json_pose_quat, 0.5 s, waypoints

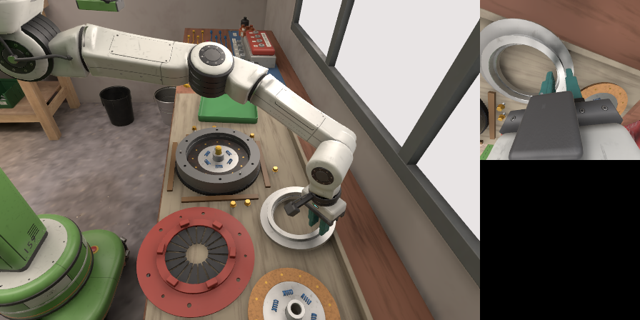R 992 -161 105, 17 2 -99, 58 -81 8, 24. Base. Camera 750 -564 696, 4 73 -68, 100 0 6
{"arm": {"position": [0.992, -0.161, 0.105], "rotation": [0.016, 0.948, 0.307, 0.084], "gripper": 0.024}, "base": [0.000, 0.000, 0.000]}

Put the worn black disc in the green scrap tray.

{"arm": {"position": [0.989, -0.162, 0.121], "rotation": [0.017, 0.948, 0.307, 0.083]}}
